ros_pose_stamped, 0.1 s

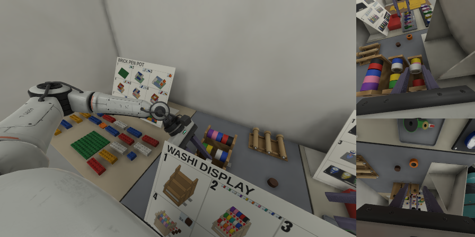R 419 -255 155, -5 71 -71, -100 2 8, 50. L 405 78 101, 4 -71 -70, -100 2 -8, 41. Base. Camera 143 43 515, 67 39 -63, 51 -86 0
right_pose: {position: {x: 0.4193, y: -0.2546, z: 0.1547}, orientation: {x: -0.636, y: 0.670, z: 0.294, w: 0.245}}
right_gripper: {position: 0.0504}
left_pose: {position: {x: 0.4050, y: 0.0780, z: 0.1008}, orientation: {x: 0.634, y: -0.670, z: 0.295, w: 0.248}}
left_gripper: {position: 0.0415}
base: {forward: 0.0000, left: 0.0000, turn_left: 0.000}

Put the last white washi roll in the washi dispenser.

right_pose: {position: {x: 0.4193, y: -0.2546, z: 0.1544}, orientation: {x: -0.636, y: 0.670, z: 0.294, w: 0.245}}
left_pose: {position: {x: 0.4050, y: 0.0780, z: 0.0778}, orientation: {x: 0.635, y: -0.670, z: 0.295, w: 0.247}}
left_gripper: {position: 0.0377}
